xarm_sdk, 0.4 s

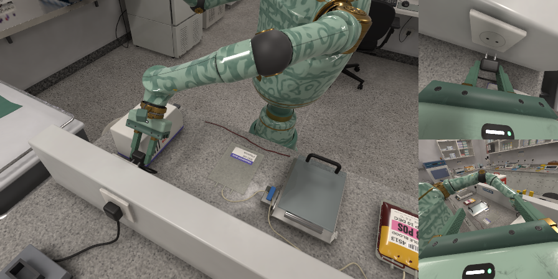R 423 -78 456, -11 99 -11, 99 12 9, 110. L 639 316 123, 41 41 -81, 76 -65 5, 35. Camera 592 809 685, -20 -66 -73, -96 27 2
right.set_servo_cartesian([423.4, -78.2, 456.1, 140.3, -81.5, 136.4])
right.set_gripper_position(850)
left.set_servo_cartesian([639.2, 315.6, 123.3, 176.4, -35.5, 51.4])
left.set_gripper_position(274)

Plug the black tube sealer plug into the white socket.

right.set_servo_cartesian([423.3, -78.0, 455.9, 140.3, -81.5, 136.4])
left.set_servo_cartesian([641.0, 318.1, 121.7, 179.6, -35.9, 45.9])
left.set_gripper_position(197)
